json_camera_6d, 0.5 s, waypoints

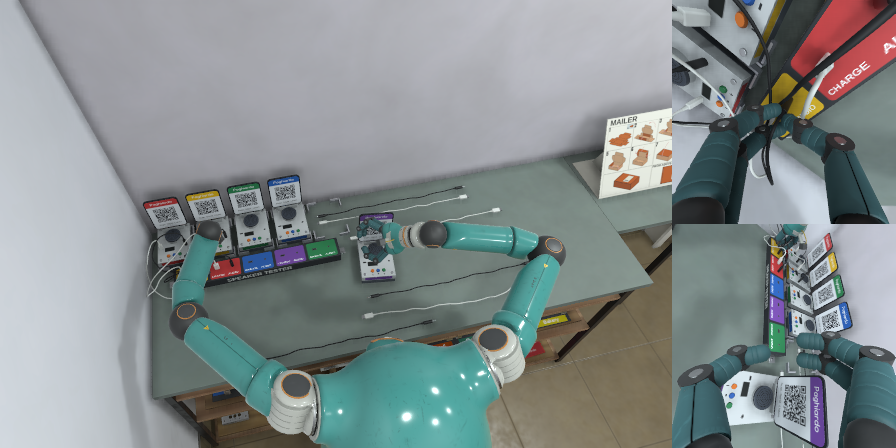R 72 52 1383, -78 11 62, -19 -98 -8, 25, tips 0 -22 129, 12 20 130, -12 20 130. L -453 143 1533, -38 51 77, 67 73 -15, 0, tips 0 5 143, 12 -11 146, -12 -4 145. Base. Camera 1388, -1 -59 -80
{"right": {"position": [0.072, 0.052, 1.383], "rotation": [-0.595, 0.178, -0.784, -0.193, -0.978, -0.075], "gripper": 0.025, "thumb": [0.000, -0.022, 0.129], "index": [0.012, 0.020, 0.130], "middle": [-0.012, 0.020, 0.130]}, "left": {"position": [-0.453, 0.143, 1.533], "rotation": [0.640, -0.457, 0.617, 0.665, 0.732, -0.148], "gripper": 0.000, "thumb": [0.000, 0.005, 0.143], "index": [0.012, -0.011, 0.146], "middle": [-0.012, -0.004, 0.145]}, "base": [0.000, 0.000, 0.000]}

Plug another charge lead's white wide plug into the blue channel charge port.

{"right": {"position": [0.072, 0.052, 1.382], "rotation": [-0.598, 0.169, -0.783, -0.191, -0.979, -0.066], "gripper": 0.026, "thumb": [0.000, -0.023, 0.129], "index": [0.012, 0.020, 0.130], "middle": [-0.012, 0.020, 0.130]}, "left": {"position": [-0.453, 0.145, 1.534], "rotation": [0.639, -0.452, 0.622, 0.663, 0.735, -0.147], "gripper": 0.024, "thumb": [0.000, 0.022, 0.146], "index": [0.012, -0.020, 0.146], "middle": [-0.012, -0.020, 0.147]}, "base": [0.000, 0.001, 0.000]}
